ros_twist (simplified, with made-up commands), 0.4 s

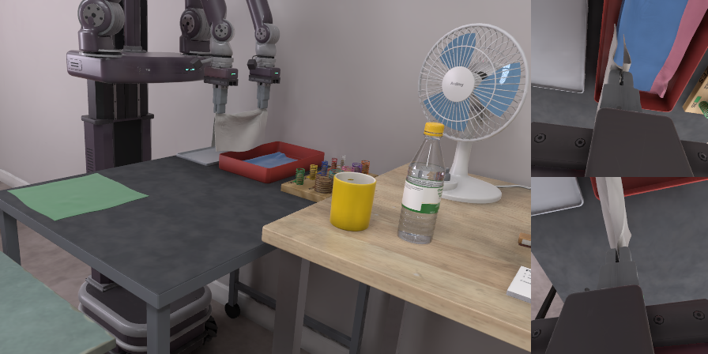R 348 12 201, 0 -1 -100, 100 0 0, 2. L 351 214 202, 1 -1 -100, 100 0 1, 2. Base. Camera 1293 -967 421, -58 76 -30, 78 62 7

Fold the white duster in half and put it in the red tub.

right_twist: {linear: {x: 0.010, y: 0.136, z: -0.001}, angular: {x: 0.00, y: 0.01, z: 0.02}}
right_gripper: {position: 0.000}
left_twist: {linear: {x: 0.008, y: 0.138, z: -0.001}, angular: {x: 0.00, y: 0.00, z: 0.00}}
left_gripper: {position: 0.004}
cmd_vel: {linear: {x: 0.000, y: 0.000}, angular: {z: 0.000}}
